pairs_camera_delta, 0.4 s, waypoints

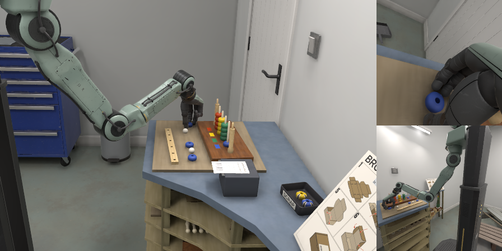R 4 -12 1606, -3 92 40, 39 -35 85, 41, tips 20 26 148, 30 86 150, 8 86 150, -13 48 80. Base. Camera 1474, 4 -92 -39

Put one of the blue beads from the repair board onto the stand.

position x=-1 y=+1 z=+1 grip=-28 thumb thumb_x=+0 thumb_y=+10 thumb_z=+0 index index_x=+0 index_y=-10 index_z=+0 middle middle_x=+0 middle_y=-10 middle_z=+0 ring ring_x=+0 ring_y=+0 ring_z=+0 | base forward=+0 left=+0 turn_left=+0.0
